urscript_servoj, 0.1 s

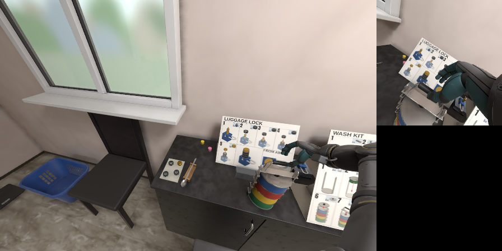R joints 47 -13 6 109 48 64 -50, 413 -110 297, 13 32 -94, 99 1 14, 36, tips 13 15 105, 18 63 105, 3 64 105. Torso joints 499. Base. Head 13 35. Camera 25 178 664, 80 18 -57, 22 -97 0
servoj([0.8135, -0.2189, 0.1117, 1.9098, 0.8349, 1.1128, -0.8751])
rq_move(142)
set_thumb([0.013, 0.015, 0.105])
set_index([0.018, 0.063, 0.105])
set_middle([0.003, 0.064, 0.105])
set_torso([0.499])
set_base([0.000, 0.000, 0.0000])
set_head([0.2262, 0.6113])

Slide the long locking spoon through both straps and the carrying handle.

servoj([0.8135, -0.2113, 0.1088, 1.8376, 0.8150, 1.1629, -0.8201])
rq_move(141)
set_index([0.018, 0.064, 0.106])
set_head([0.2246, 0.6121])
